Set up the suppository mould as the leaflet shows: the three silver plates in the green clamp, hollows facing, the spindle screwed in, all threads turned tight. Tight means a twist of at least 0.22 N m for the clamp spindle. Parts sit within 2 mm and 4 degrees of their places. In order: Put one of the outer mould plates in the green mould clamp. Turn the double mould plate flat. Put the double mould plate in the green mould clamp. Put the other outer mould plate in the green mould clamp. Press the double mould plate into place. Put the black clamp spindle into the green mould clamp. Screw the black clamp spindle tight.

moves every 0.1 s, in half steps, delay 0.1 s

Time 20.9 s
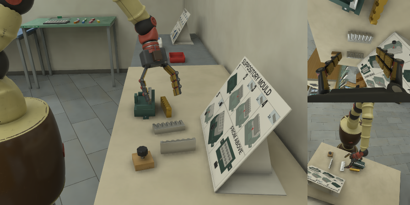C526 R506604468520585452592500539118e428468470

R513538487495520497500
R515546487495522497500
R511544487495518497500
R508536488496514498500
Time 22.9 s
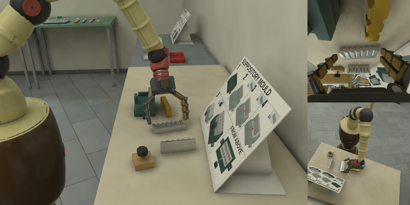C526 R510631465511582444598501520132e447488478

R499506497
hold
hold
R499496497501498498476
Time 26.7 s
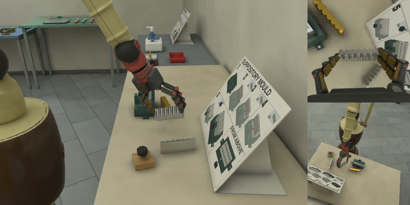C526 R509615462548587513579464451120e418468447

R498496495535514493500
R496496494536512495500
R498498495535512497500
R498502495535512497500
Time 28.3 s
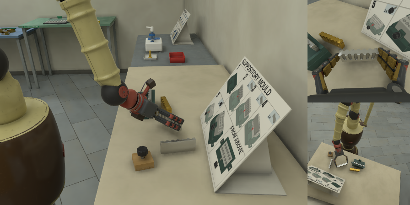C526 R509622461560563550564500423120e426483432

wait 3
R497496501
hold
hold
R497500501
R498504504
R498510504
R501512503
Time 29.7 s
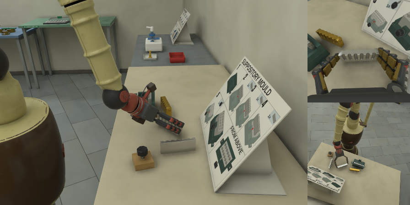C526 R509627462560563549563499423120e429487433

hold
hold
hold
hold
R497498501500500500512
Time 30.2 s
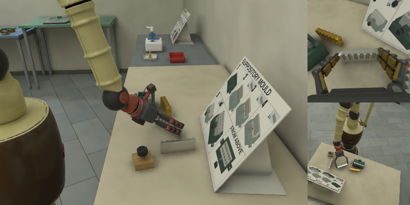C526 R510627461560563549563499423120e429487433

hold
hold
hold
hold
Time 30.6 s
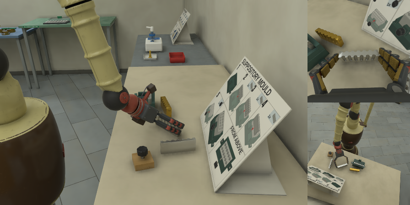C526 R510627462560563549563500423128e429487433

hold
hold
R497496501497500505500
R497494501493500510500
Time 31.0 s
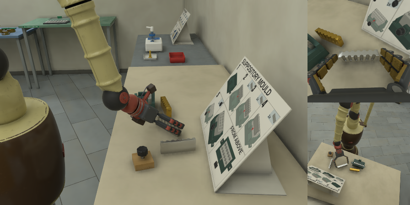C526 R509628462560563549563500423132e429487433

R498492499489498513500
R496494500485498517500
R497494501483500521500e492478521
R499492502482500522500
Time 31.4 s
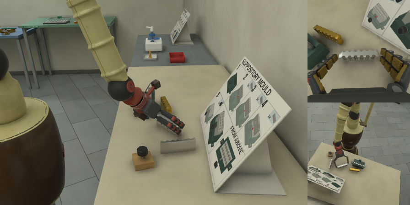C526 R509627461551575542564500423132e428482436

R497492501484500519500
R498492499486500515500
R497496501489500513500
R500494500494500508500
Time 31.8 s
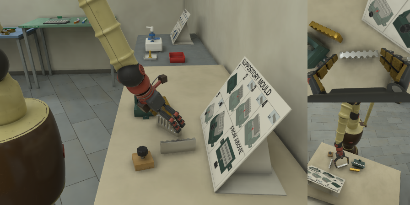C526 R509626461542584535564500423132e429477439

R498496499
hold
hold
hold
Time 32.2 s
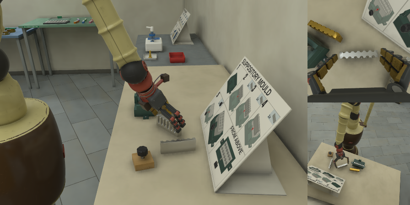C526 R509626461540586533563500423132e430476439

R497500501
R496502500497500501476
hold
hold
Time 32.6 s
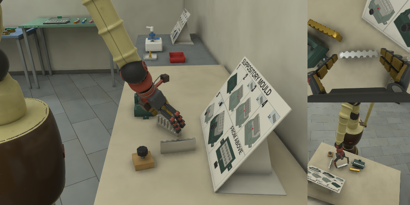C526 R509626461539586532564500423132e430476440

hold
hold
hold
hold
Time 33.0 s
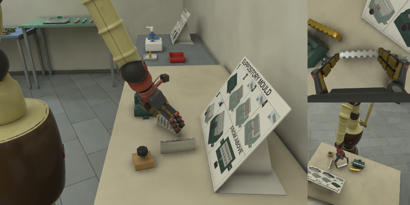C526 R509626461539586532563500423120e430476440

hold
hold
hold
R497486501
R497472501
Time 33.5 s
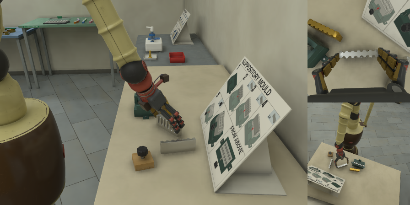C526 R509626461539586532564500423120e430475440

R498452499
R496436498
R496420503
R494412513500504500500
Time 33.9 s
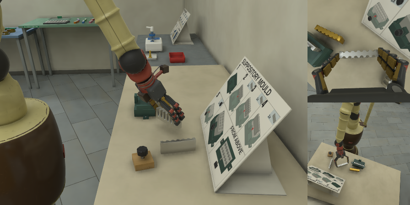C526 R509614461540586532563500423120e423467440

R482424536500514500500
R469442558500524500500
R459464573500530500500
R456478579500532500500
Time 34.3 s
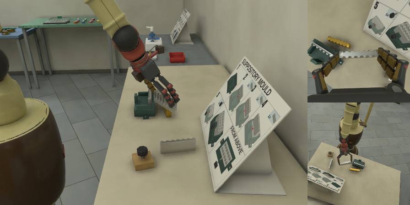C526 R505602470544586526553499415120e414460444

R456490579502532501500
R456494579502532501500
R457498577502530501500
R456500574502530501500
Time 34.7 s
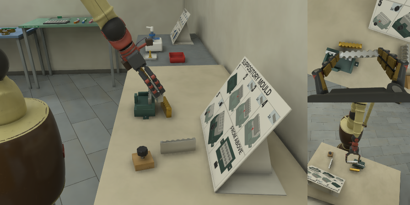C526 R495601489549586513527499404120e404457456

R459502569502530501500
R463504562502526501500
R469504549502520501500
R477502538502516501500
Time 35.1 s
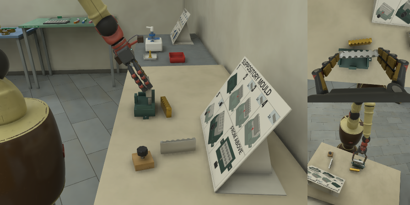C526 R488602501550586504509499400120e403457463

R483500525500512500500
R488498514500506500500
hold
Re501510503
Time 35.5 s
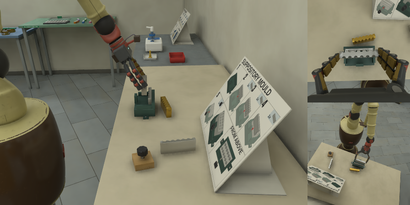C526 R485603507550586500501499400120e402458468

R499496497501502498500
hold
hold
R498506495
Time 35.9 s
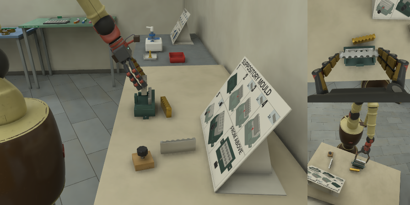C526 R485603507551586499500499400120e402459468

R499516493
R499526493
R500528496
R497532496
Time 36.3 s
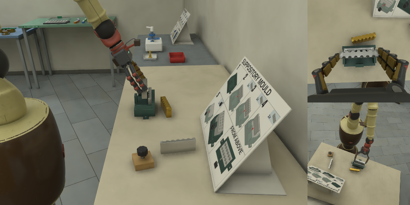C526 R485608506551586499500499400120e404461470

R497530496
R497528496
R499522497
R499516497
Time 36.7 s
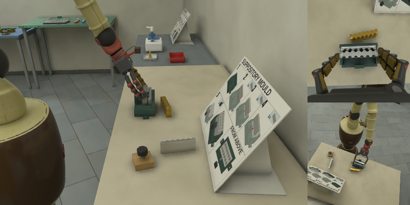C526 R485615506551586499500499400120e408466473

R501508498
R502502496
R502500496500502500500
hold
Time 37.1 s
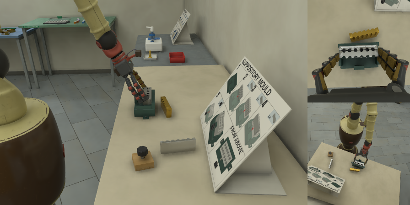C526 R486617506551586499500499400120e409468473

hold
hold
R499498497500500500512
hold
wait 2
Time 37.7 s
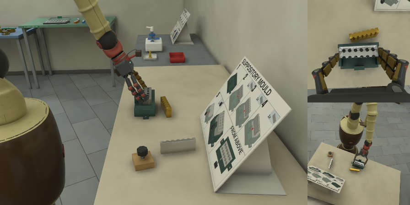C526 R486617506551586499499499400120e409468474

hold
hold
hold
hold
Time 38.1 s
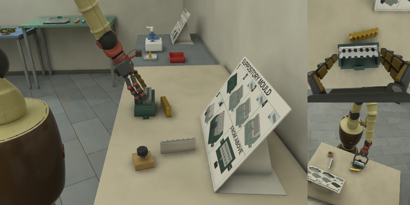C526 R486617506551586499499499400132e409468474

R496490498
R495478497
R490460497
R487444496
R492442485500492500500
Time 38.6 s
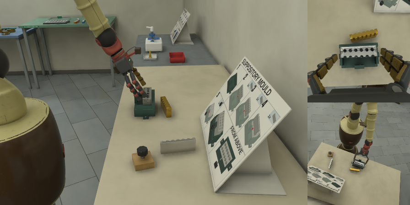C526 R485612506551586499499499400132e405463471

R504456464498478499500
R519476445496468500500
R526492435496466500500
R526500435496464500500
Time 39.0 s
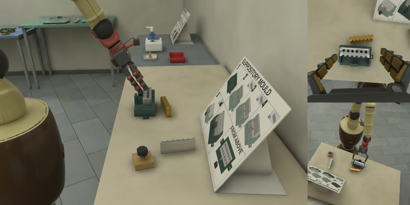C526 R486604500551586505513498401132e402459463

R525500436496464500500
R525498436496464500500
R524502434496464500500
R525502432495464497500
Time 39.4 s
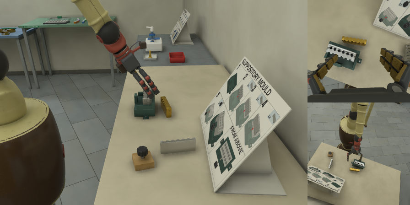C526 R492605485547587517543495410132e402462452

R526502435496464498500
R526502435498464499500
R526504435497464501500
R526506435497464501500
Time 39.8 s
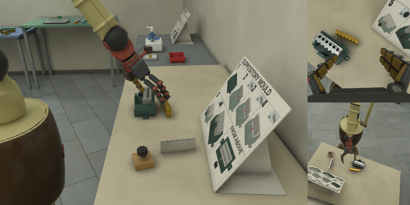C526 R497606473542587527564493423132e404465446

R525506436500464500500
R525508436502464501500
R525508436502464501500
R525508436502464501500
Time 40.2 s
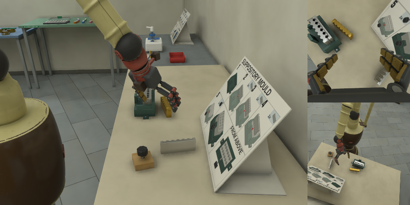C526 R503608460532587537583493444132e412469438

R524510438504464502500
R524510438505464503500
R524510438505466503500
R522510437505466503500
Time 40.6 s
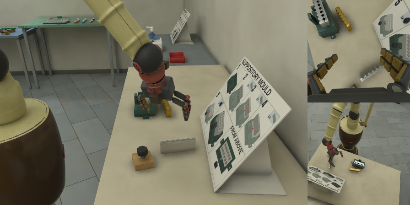C526 R509610447519586547595496469132e425476429

R521510439505464503500
R521510444505464503500
R521510448504468500500
R516508454504474500500
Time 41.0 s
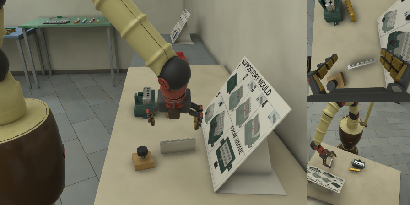C526 R515613432502584555600499498132e440488417

R509504464504478502500
R508500475502484501500
R505500485500490500500
R502498492
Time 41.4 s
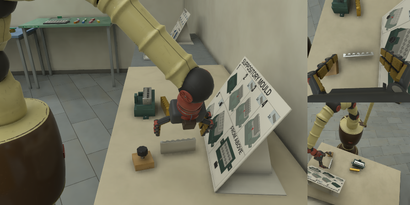C526 R518615425493582557599500513132e444494414

hold
R497498501500500500500
hold
hold
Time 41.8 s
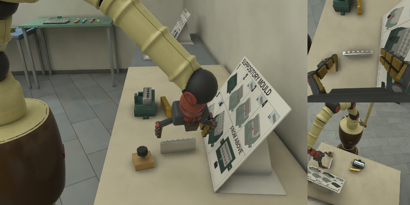C526 R518615424492582556599500514132e445495413

R496506504
R492518507
R490530511
R491536513500502500500
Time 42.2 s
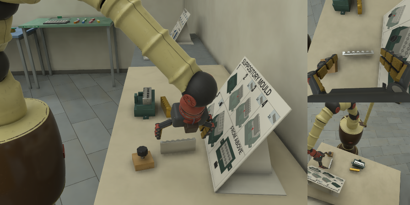C526 R517618425492582557599500514132e446496413

R493534514
R494526513
R496516509
R496508507
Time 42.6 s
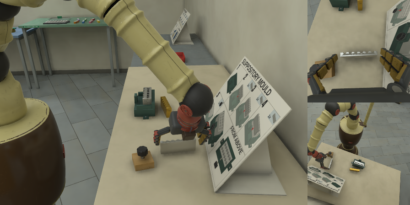C526 R517625427492582557599500514132e448499413

hold
hold
R498496499498500499476
hold
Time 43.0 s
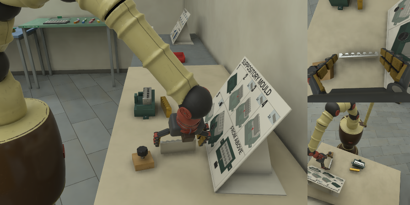C526 R517626428492582557599500514132e448500413

R497496501
hold
hold
hold
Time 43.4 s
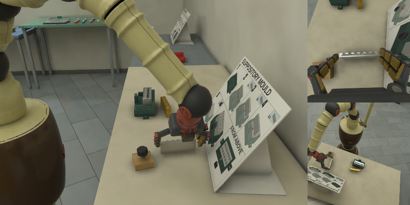C526 R517626428492582556599500514121e448499414

hold
hold
hold
hold
R497484501
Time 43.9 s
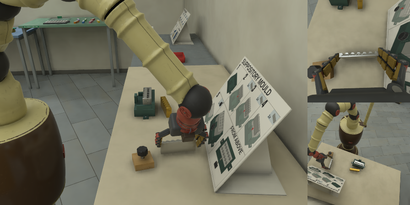C526 R517626428492582556599500514120e448499414

R497468501
R497444501
R496428503
R496408509500504500500
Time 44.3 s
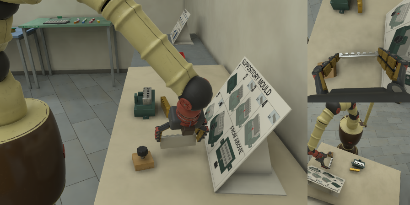C526 R517617428493583556599500513120e444493415

R490404520502510501500
R481428538503522499500
R472460556502532496500
R470482565502538496500
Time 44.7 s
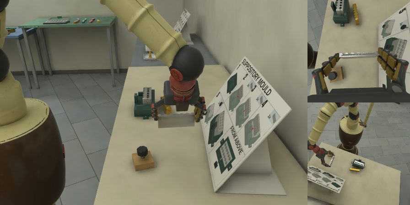C526 R514604433500582557600499501120e437484418

R470486565502538496500
R471490564504538497500
R471490562504538497500
R469490563502538496500
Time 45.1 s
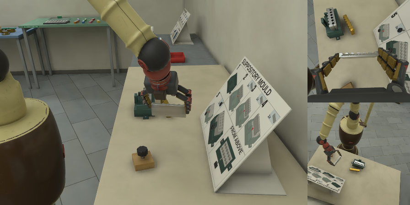C526 R508602449521581555595497469120e420473428

R468488564502538496500
R468490564502538496500
R469492563501538498500
R469494563503538499500
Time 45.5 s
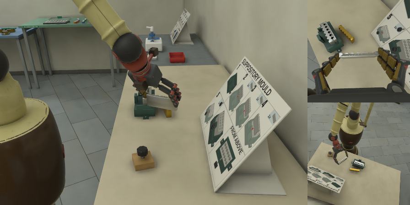C526 R502601461536580548584495446120e410468435

R468492564503538499500
R468494564502538501500
R469496563502536501500
R469498563504536502500
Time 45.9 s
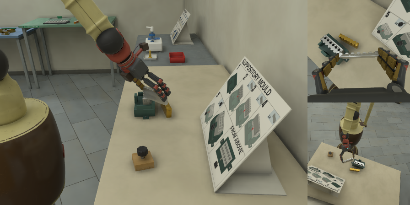C526 R495601476549580534562495422120e394466444

R467498562503538504500
R468498560503538504500
R470500561503536504500
R470500561503536504500
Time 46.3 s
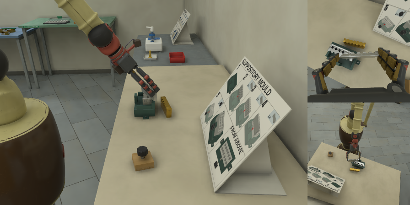C526 R489601489555581520537498407120e386468448

R468500560503536504500
R470500556503532504500
R472500551503528504500
R476500539504524502500
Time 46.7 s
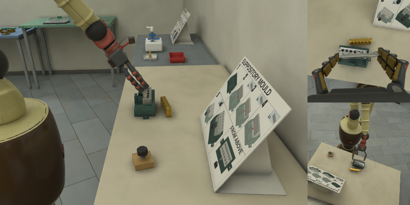C526 R483602501557582506512499401120e385471454

R482498531502520501500
R487498518502512501500
R493498510502508501500
R496498503
